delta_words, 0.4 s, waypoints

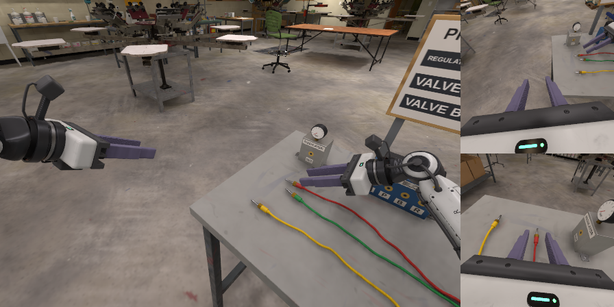R 235 434 464, -64 57 51, 62 0 78, 44. L -205 281 396, 46 57 68, 83 0 -56, 45. Base. Camera 491, 0 60 80, 100 0 0

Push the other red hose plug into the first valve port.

R left 13 down 39 away 12 tipaway 0 close 17 L right 0 B500500500
